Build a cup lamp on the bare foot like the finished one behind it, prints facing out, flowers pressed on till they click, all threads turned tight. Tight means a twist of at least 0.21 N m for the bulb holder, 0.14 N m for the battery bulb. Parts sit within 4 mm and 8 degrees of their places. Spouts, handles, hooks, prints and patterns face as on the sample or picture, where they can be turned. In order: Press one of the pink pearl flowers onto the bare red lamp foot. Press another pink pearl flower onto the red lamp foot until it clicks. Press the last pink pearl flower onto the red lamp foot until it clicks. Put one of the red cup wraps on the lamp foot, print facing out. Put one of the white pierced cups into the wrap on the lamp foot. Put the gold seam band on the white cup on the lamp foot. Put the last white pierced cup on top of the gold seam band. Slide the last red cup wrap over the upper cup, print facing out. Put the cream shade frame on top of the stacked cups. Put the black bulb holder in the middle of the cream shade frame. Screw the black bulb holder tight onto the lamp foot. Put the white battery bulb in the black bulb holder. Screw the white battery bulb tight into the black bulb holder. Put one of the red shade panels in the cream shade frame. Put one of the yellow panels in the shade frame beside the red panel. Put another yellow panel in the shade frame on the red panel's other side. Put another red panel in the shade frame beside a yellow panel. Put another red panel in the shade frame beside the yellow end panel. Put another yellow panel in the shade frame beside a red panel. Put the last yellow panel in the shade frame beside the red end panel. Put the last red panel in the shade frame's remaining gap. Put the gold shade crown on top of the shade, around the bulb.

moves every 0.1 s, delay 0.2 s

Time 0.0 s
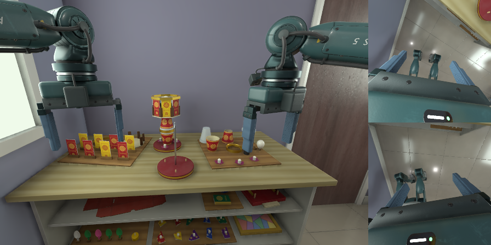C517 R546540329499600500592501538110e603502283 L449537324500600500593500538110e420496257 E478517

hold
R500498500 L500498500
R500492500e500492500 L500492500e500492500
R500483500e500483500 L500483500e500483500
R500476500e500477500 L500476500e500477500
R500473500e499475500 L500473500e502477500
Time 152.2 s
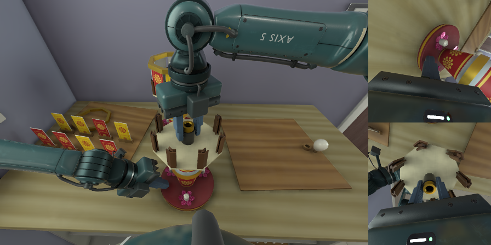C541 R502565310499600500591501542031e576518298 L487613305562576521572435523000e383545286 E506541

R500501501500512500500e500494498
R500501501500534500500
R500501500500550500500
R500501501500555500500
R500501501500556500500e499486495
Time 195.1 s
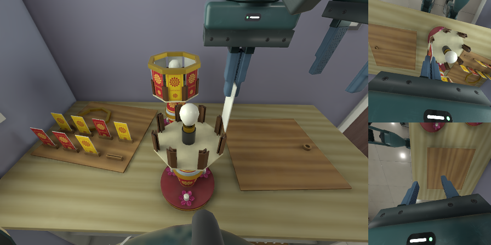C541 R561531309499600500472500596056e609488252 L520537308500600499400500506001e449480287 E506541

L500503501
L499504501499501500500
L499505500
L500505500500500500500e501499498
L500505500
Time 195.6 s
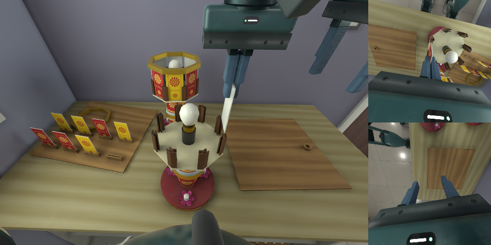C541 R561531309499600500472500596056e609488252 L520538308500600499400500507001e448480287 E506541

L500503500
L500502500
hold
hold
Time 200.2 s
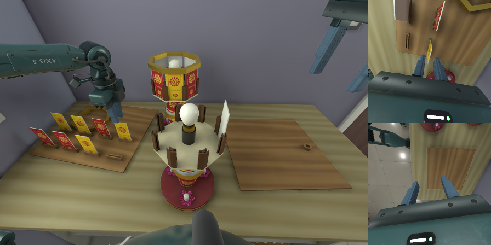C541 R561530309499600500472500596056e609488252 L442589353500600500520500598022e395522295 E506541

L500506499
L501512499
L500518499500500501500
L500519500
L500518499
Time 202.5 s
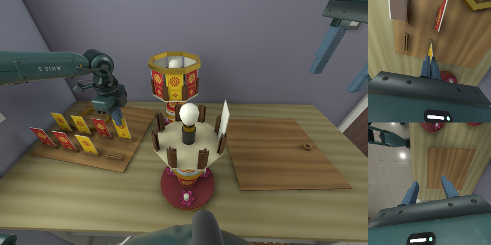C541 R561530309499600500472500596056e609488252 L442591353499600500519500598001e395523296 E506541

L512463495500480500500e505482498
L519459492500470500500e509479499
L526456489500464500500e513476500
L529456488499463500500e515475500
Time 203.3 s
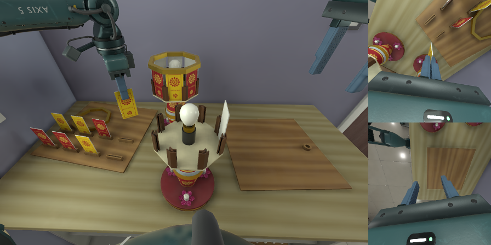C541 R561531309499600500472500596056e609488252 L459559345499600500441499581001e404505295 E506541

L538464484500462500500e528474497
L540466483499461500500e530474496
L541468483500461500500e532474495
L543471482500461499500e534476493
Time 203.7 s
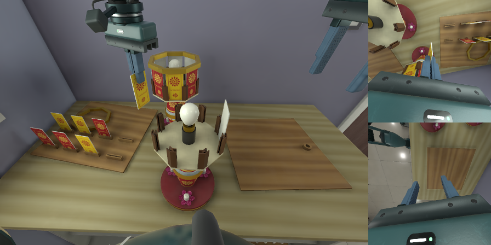C541 R561531309499600500472500596056e609488252 L477542338499600499405499532001e416494294 E506541

L545475481500461499500e537478491
L547479480500461500500e540479490
L549484480500461500500
L549490480500463500500
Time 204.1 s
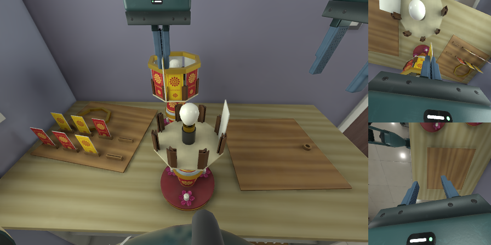C541 R561530309499600500472500596056e609488252 L494532331499600499401499483001e431484290 E506541

L545500481500466500500
L538510484500472500500
L525515490500482499500
R500500500 L513516495
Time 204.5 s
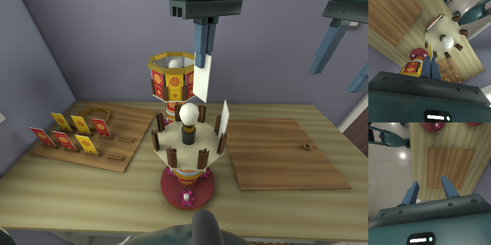C541 R561531309499600500472500596056e609488252 L512532323499600499421499439001e447480287 E506541

L505511498
L501505499500500500500
hold
hold
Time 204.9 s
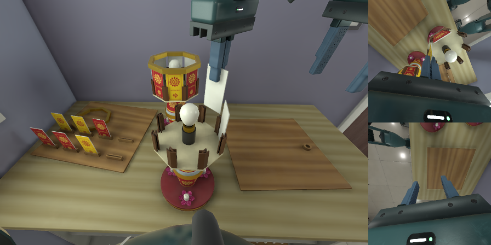C541 R561531309499600500472500596056e609488252 L516537321500600499425499434001e449480287 E506541

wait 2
L500500500
L500502500
L500504500500500499500
L500505500
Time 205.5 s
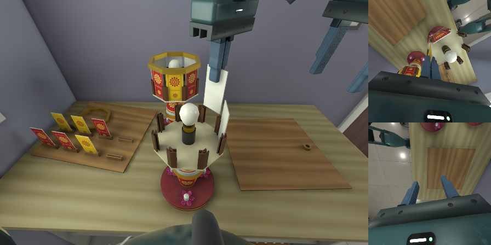C541 R561531309499600500472500596056e609488252 L516537321500600499425499434001e449480287 E506541

L500505500
L500505500
hold
L500501500
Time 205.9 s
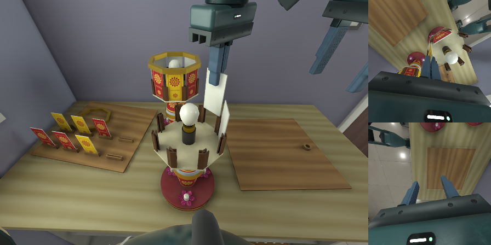C541 R561531309499600500472500596056e609488252 L516539321501600499425500434001e449481288 E506541

hold
hold
L501508500
L500517500
L500523500
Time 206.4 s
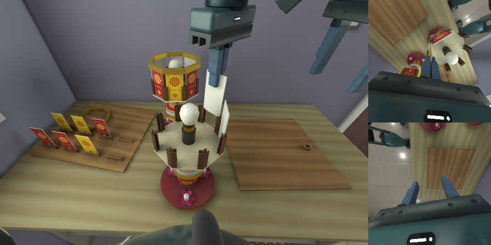C541 R561531309499600500472500596056e609488252 L516540321501600499425500434001e449481288 E506541

L500522501
L500518500e502502502
L500513500500500500513
hold
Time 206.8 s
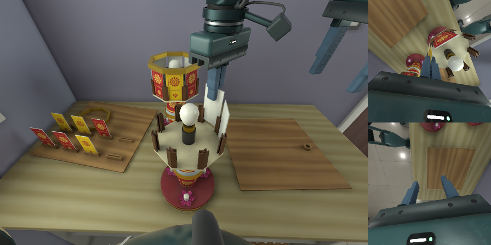C541 R561531309499600500472500596056e609488252 L516549321501600499425500434001e449482290 E506541

L500502500
hold
hold
hold
L500491500
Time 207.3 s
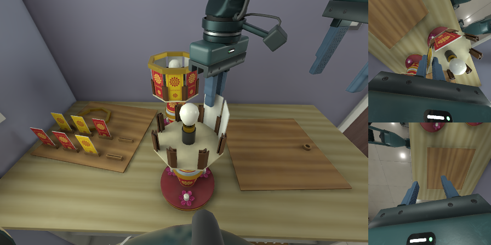C541 R561530309499600500472500596056e609488252 L516551321501600499425500434014e449483290 E506541

L500482500
L498474500
L494473500500501500500
L483482503500509500500
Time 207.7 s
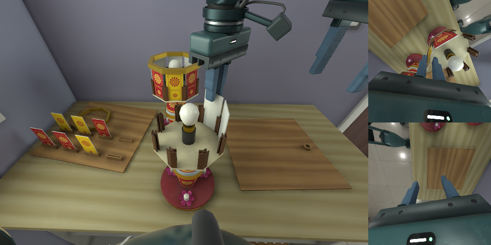C541 R561530309499600500472500596056e609488252 L515543321501600499425500434014e448481288 E506541

L470496505500518500508
L457507507500526500500
L450513508500532500500
L447516508500536501500
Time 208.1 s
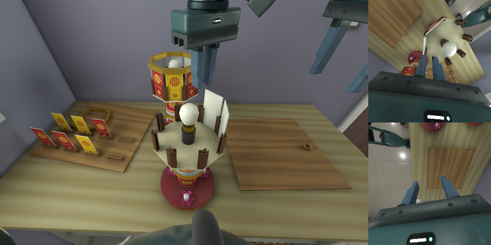C541 R561531309499600500472500596056e609488252 L504541323501600499412500453022e437482289 E506541

L447517508500537501500e452517502
L447518508500537501500e454519499
L447520508500537500500e454522497
L448521508500537500500
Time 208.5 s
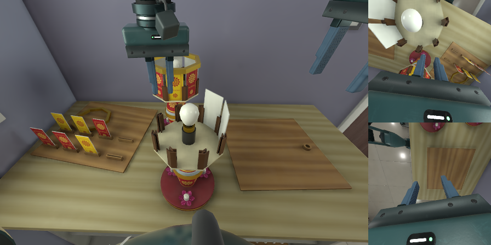C541 R561531309499600500472500596056e609488252 L482548326500600499400500503022e417489290 E506541

L448521508500537500500
L449521508500537501500
L448523508500537501500
L449524508500537500500
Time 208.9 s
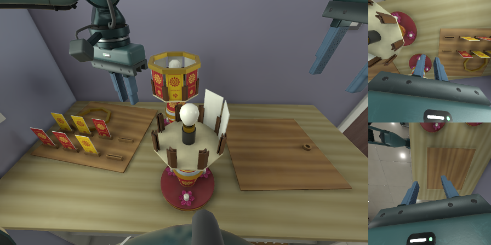C541 R561531309499600500472500596056e609488252 L458558330500600499420500559022e399501287 E506541

L450525508500538500500e469527484
L451526508501538500500e473524482
L452528507501537501500
L453530507500537501500
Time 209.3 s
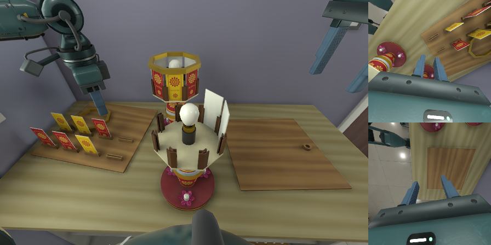C541 R561531309499600500472500596056e609488252 L439567333500600500456500590022e385513281 E506541

L455533507500537501500
L461534506500533500500
L469532504500527500500
L481526503500516500500
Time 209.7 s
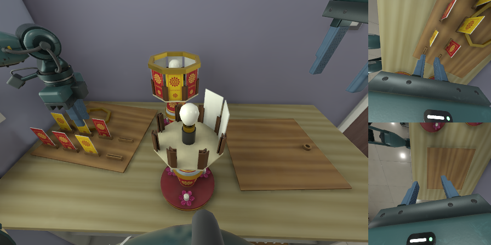C541 R561530309499600500472500596056e609488252 L421581336500600500505500600022e377523274 E506541

L490520502
L496510501
hold
L500500500
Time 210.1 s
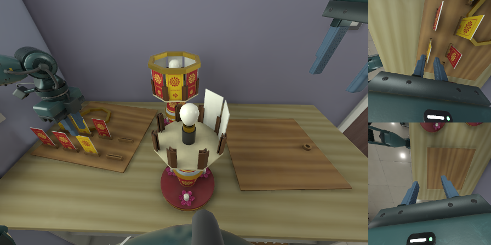C541 R561530309499600500472500596056e609488252 L415589337500600500519500598022e376527273 E506541

hold
L501501500
L501506500500501500500
L502512499
L501518499
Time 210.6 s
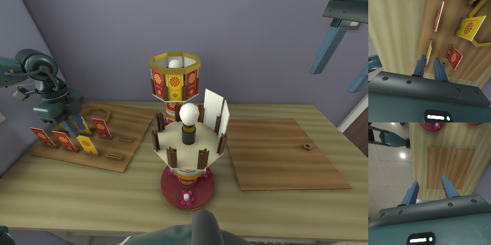C541 R561530309499600500472500596056e609488252 L415590337500600500519500598022e376527273 E506541

L501520499
L500518500
L500514500
L500508500
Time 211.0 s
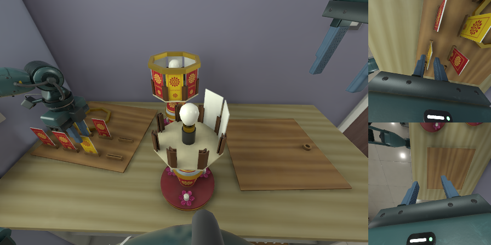C541 R561530309499600500472500596056e609488252 L416598336500600500520500598022e376529274 E506541

hold
hold
L500500500500500500478
hold
hold
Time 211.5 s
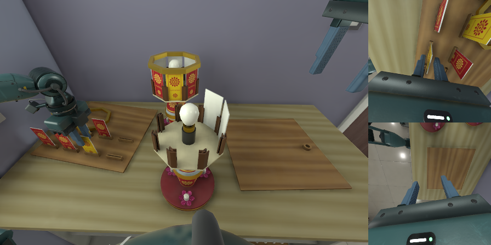C541 R561530309499600500472500596056e609488252 L416600336500600500520500598022e376530274 E506541

hold
hold
hold
hold
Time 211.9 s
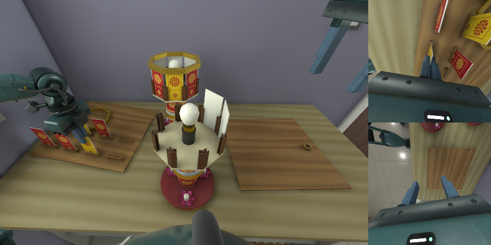C541 R561530309499600500472500596056e609488252 L416600336500600500520500598001e376530274 E506541

hold
L500492500
L500484500
L500479500
L501478500
L503474497500499500500
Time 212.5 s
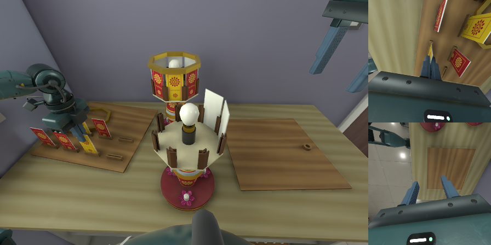C541 R561530309499600500472500596056e609488252 L416595336500600500520500598001e376529274 E506541

L507471494500497500500
L515465485500494500500
L524459477500490500500
L533457471500488500500
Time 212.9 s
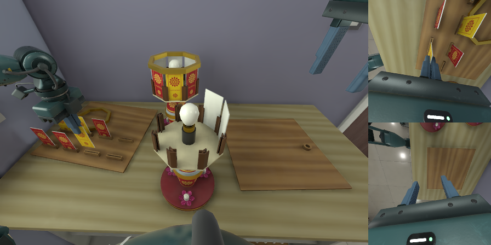C541 R561530309499600500472500596056e609488252 L419582333500600501516499599001e375526272 E506541

L537458469500487500500
L540461467499487500500e509478505
L542461466499487500500e512473507
L544462468499487500500e516470510
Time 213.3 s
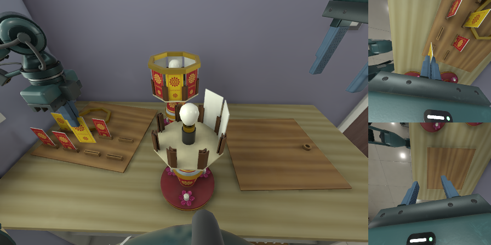C541 R561531309499600500472500596056e609488252 L431566322499600501500499600001e377520272 E506541

L546463469499487500500e521466511
L548464471500487500500
L549465473500487499500
L551466476499487499500
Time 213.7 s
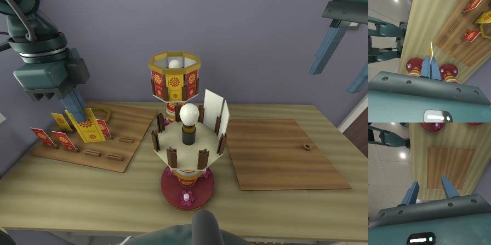C541 R561531309499600500472500596056e609488252 L449551309498600501481499598001e385506276 E506541

L554467478499486499500e542459508
L555469482500487499500e546460505
L558469485500487499500e551463504
L560473489499487500500e555468504
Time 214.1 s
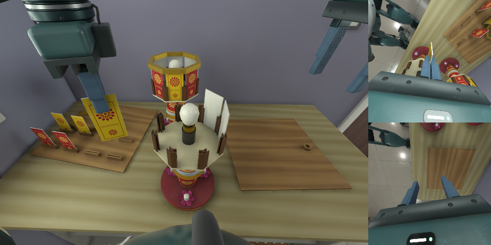C541 R561531309499600500472500596056e609488252 L470537299498600501462499593001e402490280 E506541

L561478493500487500500e557473502
L561486497500487499500e557480502
L559496500500488499500e555487503
L547512503500490499500e544495505
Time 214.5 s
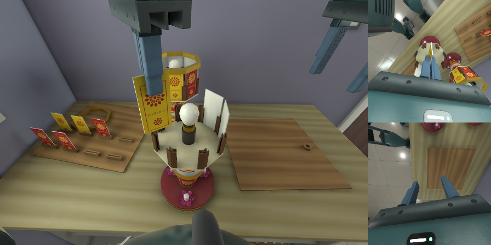C541 R561530309499600500472500596056e609488252 L499526295498600500444499583001e426478281 E506541

L533525504500492499500
L518527503500495499500
L507522502
L502512501
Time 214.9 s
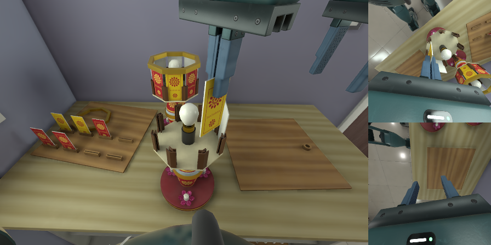C541 R561531309499600500472500596056e609488252 L513532296499600500435499576001e440477284 E506541

hold
L500500500
hold
L500501500
L499502500500499500500
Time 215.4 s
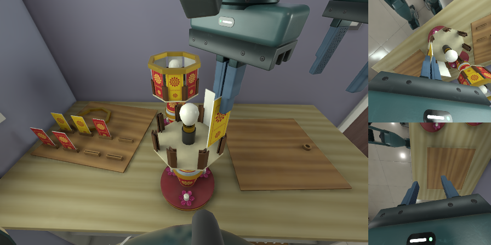C541 R561530309499600500472500596056e609488252 L514536296499600500434500575001e441478285 E506541

L499504500
L499504500
L500505500
L500505500
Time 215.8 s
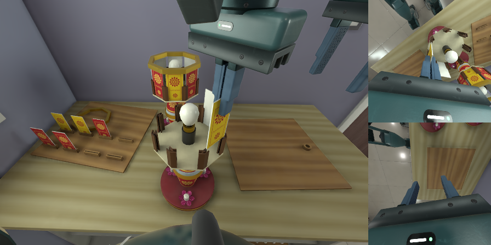C541 R561531309499600500472500596056e609488252 L514538296499600500434500575001e440478285 E506541

L500505500
hold
hold
hold
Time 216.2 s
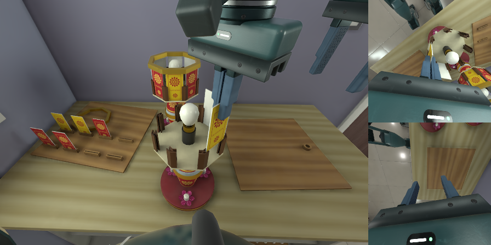C541 R561531309499600500472500596056e609488252 L514540296499600500434500575001e440479285 E506541

L500508500
L500516500
L500522500
L500522500
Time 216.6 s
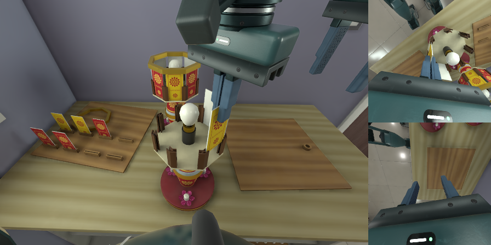C541 R561530309499600500472500596056e609488252 L514543296499600500434500575001e440479286 E506541

L500518500
L500513500500500500513
hold
hold
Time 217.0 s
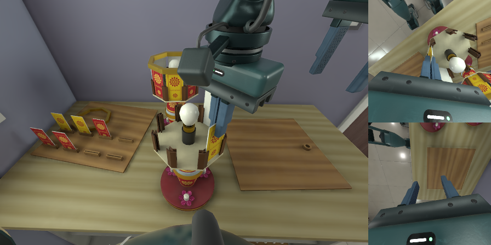C541 R561530309499600500472500596056e609488252 L514550296499600500434500575006e441481288 E506541

L500500500
hold
hold
L500491500e500495495
L500482500
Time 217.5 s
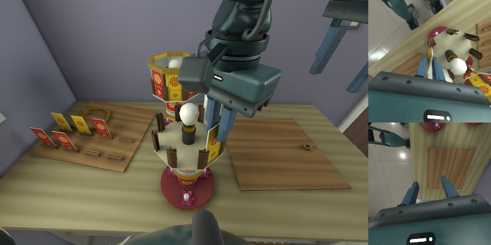C541 R561531309499600500472500596056e609488252 L514551296499600500434500575014e441481289 E506541

L499474500
L495473501500499500500
L483483502500493500500
L470496504500486500508
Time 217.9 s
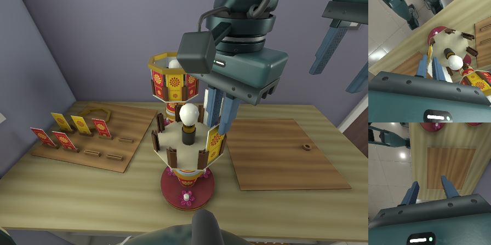C541 R561531309499600500472500596056e609488252 L514543296499600500433500575014e440479286 E506541

L456507507500478500500
L446514511500472500500e454501485
L442518515500469501500e454504484
L443520518500468501500e454513491
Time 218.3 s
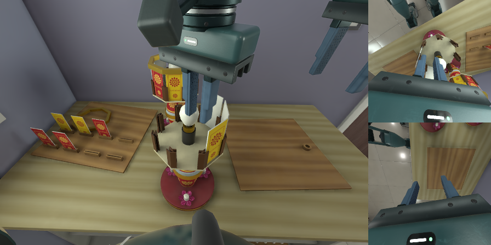C541 R561531309499600500472500596056e609488252 L499542298500600500417500556022e424479281 E506541

L445521522500468501500e453524499
L446522526500468500500e455530502
L447523529500467501500e458535503
L449524532500467501500e464534502
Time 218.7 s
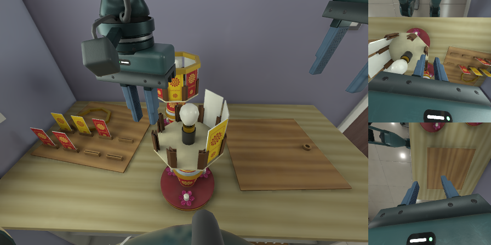C541 R561531309499600500472500596056e609488252 L476551306500600500401500514022e404487279 E506541

L451524535500467501500e469535502
L454523537500468501500e474534503
L455524539500467501500e480532504
L456524541500468501500e485530505
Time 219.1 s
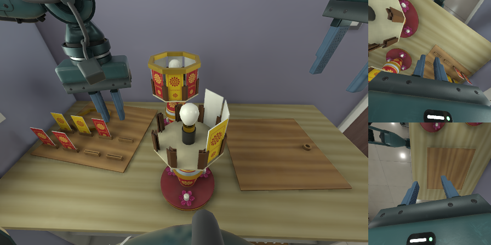C541 R561530309499600500472500596056e609488252 L455560320500600499406500466022e391502280 E506541

L458525542500468500500e491524506
L460526543501468500500e495522508
L462527543501468501500e500519511
L464529542501468501500e504517514
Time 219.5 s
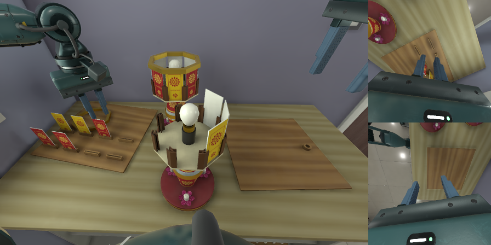C541 R561531309499600500472500596056e609488252 L435572339501600499436500423022e386513282 E506541

L469531538501471501500e507513515
L476530531501477500500
L485525521501487500500
L492518512e502514507
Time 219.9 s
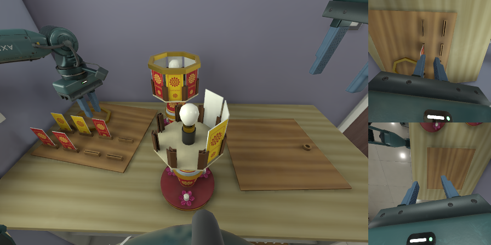C541 R561531309499600500472500596056e610488252 L423583352501600499469499405022e388520288 E506541

L498509506e500512504
L499503502500500500500e500505502
hold
hold
